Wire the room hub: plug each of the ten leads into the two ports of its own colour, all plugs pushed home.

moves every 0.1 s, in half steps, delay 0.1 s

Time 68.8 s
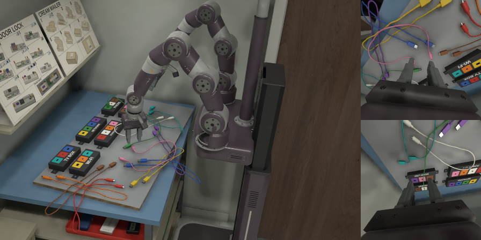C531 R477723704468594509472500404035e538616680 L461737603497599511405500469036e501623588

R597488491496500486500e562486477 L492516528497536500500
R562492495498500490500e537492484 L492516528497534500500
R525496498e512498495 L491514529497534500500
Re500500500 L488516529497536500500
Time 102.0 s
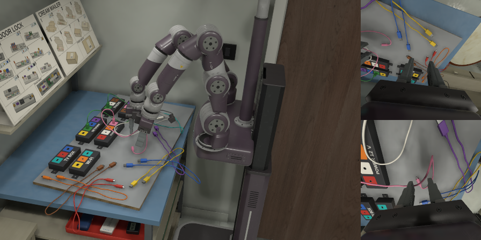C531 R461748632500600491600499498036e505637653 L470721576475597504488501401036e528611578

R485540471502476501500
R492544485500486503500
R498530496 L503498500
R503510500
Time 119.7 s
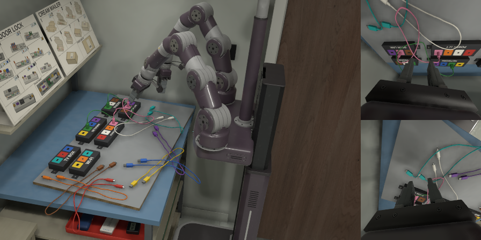C531 R486733715490599495540500408035e528621692 L454727678461589522450500414036e509632622

R485518521505466494500 L516492388495486493500
R485518521505466497500 L516494388495486493500
R485520521505468497500 L516494388495488493500
R485522521507468495500 L518492389495488493500
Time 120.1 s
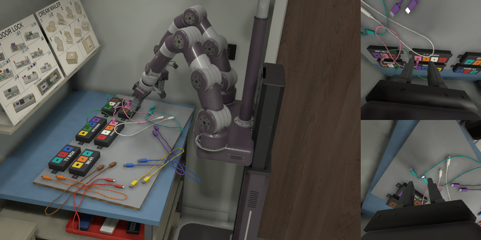C531 R482738720495600496563500422035e522626697 L458726654463592516458500409036e512623609

R485528521507468495500 L518492389495486493500
R485548521505470497500 L518494386498486493500
R487564518504474498500 L518492386498486493500
R494564510504484498500 L516492388495486493500
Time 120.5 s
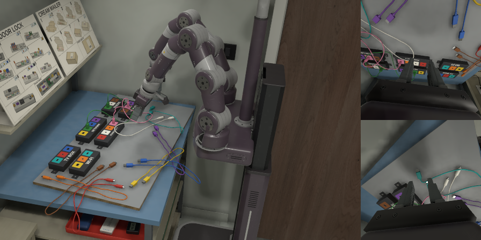C531 R478746725500600499580499440035e515633701 L462724630466593512467500406036e517617596

R497556503 L516492388495488493500
R501532498 L518492389497488495500
R501508498 L518490389498486493500
L518490386498486493500e528496464
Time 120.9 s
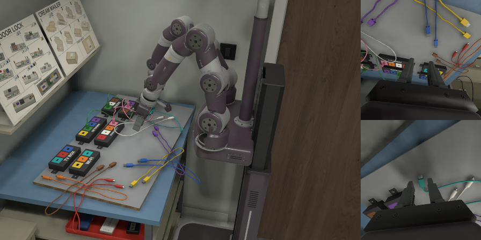C531 R477758727501600500584499446035e509641705 L465723607470595508476500403036e523614586

L516492388497486495500e526498470
L516492388495488493500e519498474
Re499500502 L517494396496488492500e513500479
L510496435
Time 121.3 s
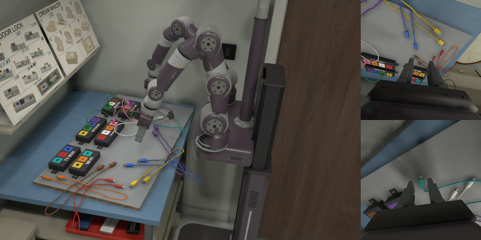C531 R477758727501600500584500445035e509642705 L469721583474596505485501401036e529613579

L505498475
L504500493
hold
hold
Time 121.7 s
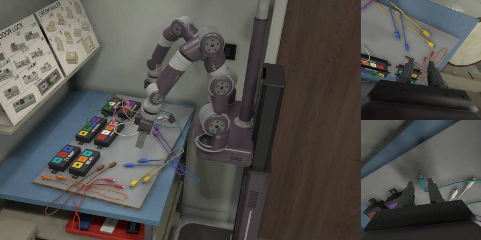C531 R477758727501600501584500445035e509642705 L470721575476597503488500401036e529613577

hold
L501498498
R504506501500498500489
R509520508502498501500
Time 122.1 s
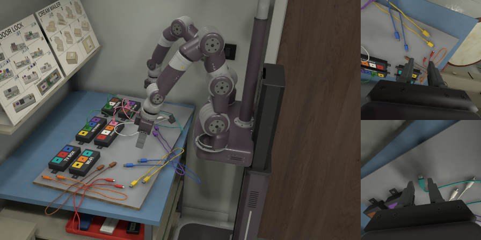C531 R477758727501600501584500445035e509642705 L470721575476597503488500401036e530613577

R511530509
R509532508501500498500
R507526504
R503514500
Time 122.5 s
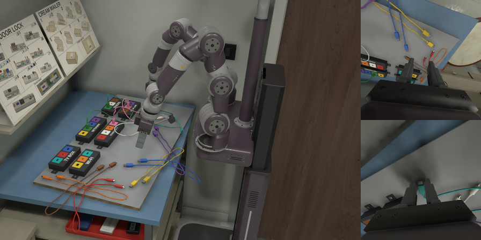C531 R479764729501600501584500446024e507646707 L470721575476597503488500401036e529613577

R501504498502500501500
R501500498
R501500498500500500475
hold
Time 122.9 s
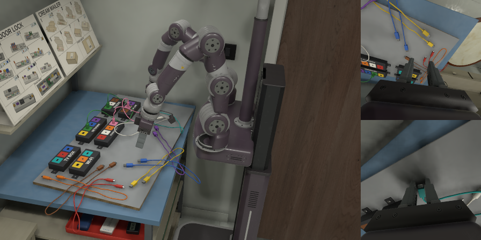C531 R479766729501600502584500446024e506647708 L470721575476597503488500401036e530613577

R500500500
hold
hold
hold
R501480498502500501505 L506498542500490487500
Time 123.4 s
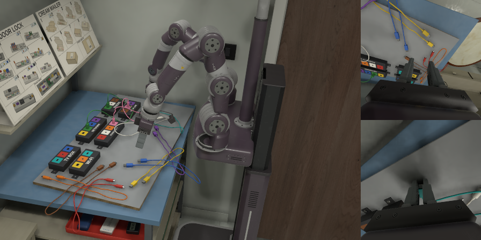C531 R479766729501600501584500446015e506647708 L470721575476597503488500401036e529613577

R501456498 L511498586498482475500
R502430494497500500500 L514496601497480469500
R503416484493500502500 L515496602500480469500
R502418460489500507500 L515496600503478471500
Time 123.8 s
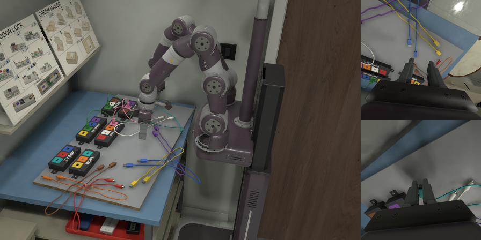C531 R479755728500600501584500446015e510641705 L472720592494600499501499400036e524614581

R502430436484498510500 L515496597505474473500
R503452416478498513500 L513498590507472477500
R502472405474500515500 L509498582506468481500
R502484399473500516500 L509496573507466485500
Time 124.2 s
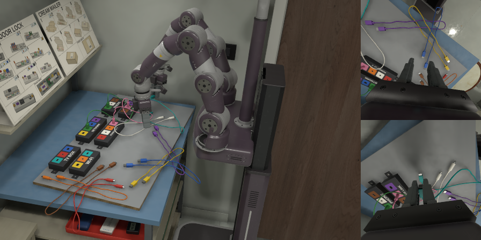C531 R479742713492599489584501446015e519630698 L474720613512599502521499402036e515617589

R502490396473498516500 L508496565506464490500
R502492396473498516500 L506496558506464492500
R502494396472498518500 L505496556505464494500
R502492396472500518500 L505496556505462494500
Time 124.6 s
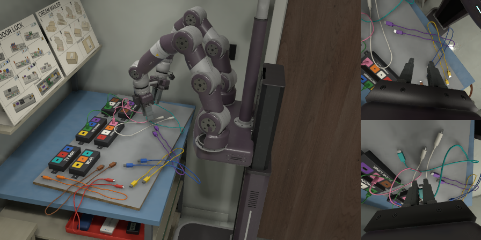C531 R479740691481594471585501447015e522626692 L475719627519598509546499411036e511619595

R500492398472500518500 L505498556505462494500
R503492398472498518500 L503496555507462495500
R503492400472498518500 L503496555507464495500
R503492413476500516500 L505500556507464495500
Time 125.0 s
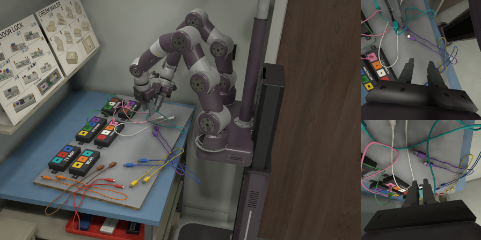C531 R480739669470583453585501447015e524627686 L476719639519597517569499428036e510621598

R501492430481500513500 L505508556508464496500
R501494459488500508500 L507522548507472498500
R501496483 L507530535504482498500
L504520520
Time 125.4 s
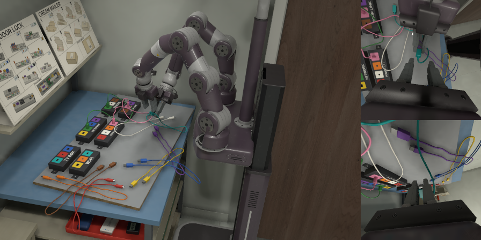C531 R480738657464574444585501447015e524630683 L477723650517595525584499445036e509623603

L503506505
hold
hold
hold
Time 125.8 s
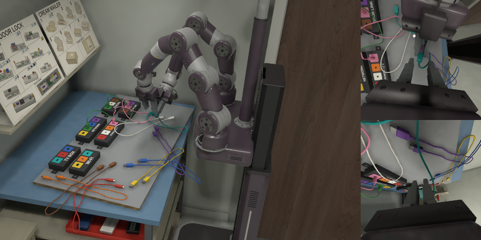C531 R480738657464574444585501447015e524630682 L477724652517595526585499447036e508624604

hold
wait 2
R502498501 L503500500
hold
hold
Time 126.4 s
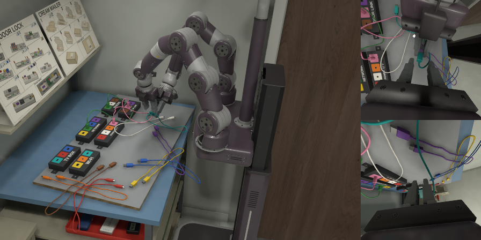C531 R480738657464574444585501447015e524630683 L477725652517595526585499447036e508624604

R501500498
hold
R501498498500498500490 L500500500500500500491
L499512502497502503500
R501498498500500500500 L499526504496506505500
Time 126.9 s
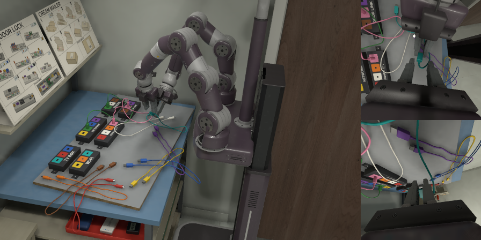C531 R480738657464574443585501447015e524630683 L477725652517595526585499447027e507624605

L500530506496506505500
L503528505497504503500
L505520504
L503510503
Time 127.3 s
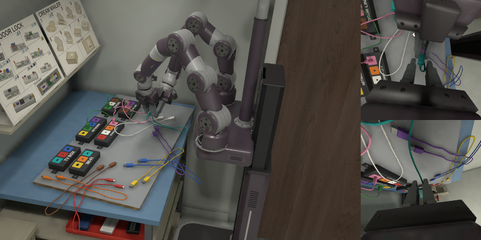C531 R480738657464574444585501447015e524630683 L477731654515596522583500444027e505627608

L501504498
hold
hold
L503498500502500501472
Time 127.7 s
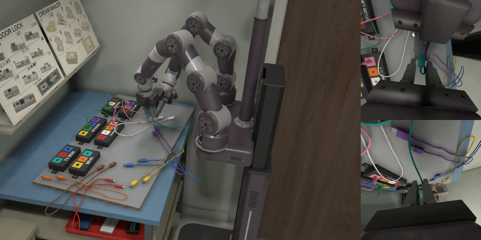C531 R480738657464574444585501447015e524630683 L477733654515596522583500444027e505628609

hold
hold
hold
hold
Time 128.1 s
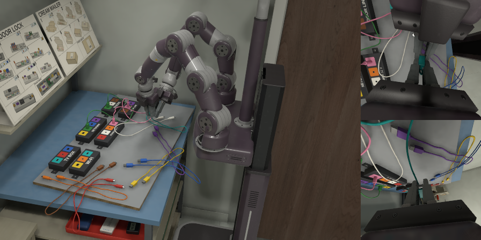C531 R480738657464574444585501447015e524630683 L477733654515596523583501444015e505627609

hold
R503498497500500500514 L501498498500500500505
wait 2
L501500498
R506494508
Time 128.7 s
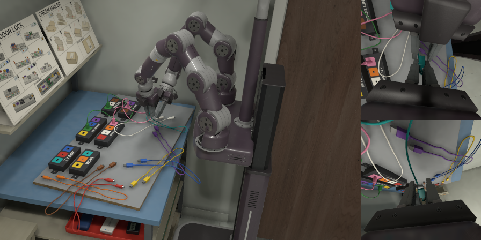C531 R480738657464574443585500447029e524630683 L477733654515596523583501444015e505627609

R516488521
R526478540504504498500
R535468561511510493500
R534468568516516487500e548460499 L498498496500504500500
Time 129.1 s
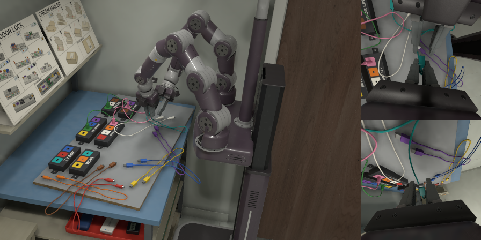C531 R483735662464575445584501446029e528627685 L477733654515596523583501444015e505628609

R526476562520520483500e538460493 L491498489499510502500e492500504
R518482552521524481507 L478500479496520505500e488508498
R515484547518526481500 L469502471495528506500
R513484543517528483500 L465502467493532505500
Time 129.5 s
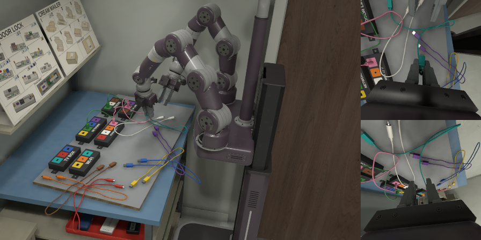C531 R488730676465585461575500434034e537619683 L474733652515597520578501437015e503628609

R512486539514528486500 L462502468493534505500
R511488533510530488500 L462500468494534508500
R511488530508534488500 L462500468495534509500
R509488526505534491500 L465502467496534507500
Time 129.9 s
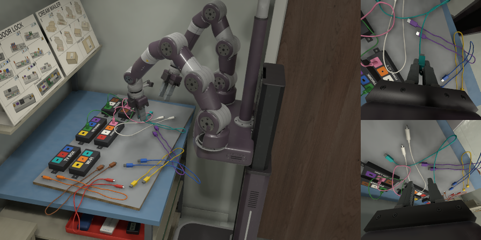C531 R491727685468592477559500420036e543615681 L466734645515598511559500419015e498631608

R507490522502534494500e516496490 L463502469496536507500
R507492519502534494500e515496492 L462502468497534510500
R507492519502534494500e512496492 L462502468497534510500
R509492521502534494500e511496493 L460502466498534509500
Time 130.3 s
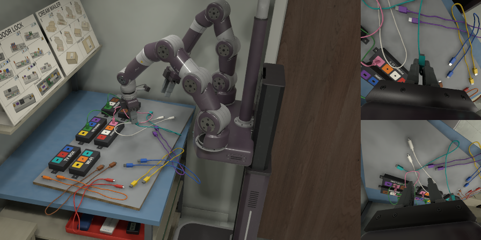C531 R492725691469594487536499407036e546614678 L457734638512599505535501406015e495633607

R509492521501536496500e510496495 L459502468497534510500
R507490519501536496500e510496495 L453500465498532514500
R507490519500534494500e507496495 L447502463499530517500
R509490521500534494500e505498497 L444502458499528523500
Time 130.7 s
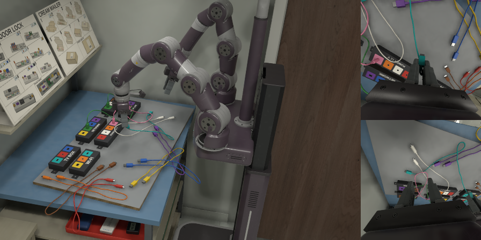C531 R493723696470595496510500401036e549613677 L447735631505600501510501401015e492634604

R509492521500536494500e504496498 L440502457499526526500
R510492519500536494500e504498498 L435500456501522530500
R509492518500534494500e504498498 L431500454503518531500
R507492514501526496500e501498498 L431500454504516532500
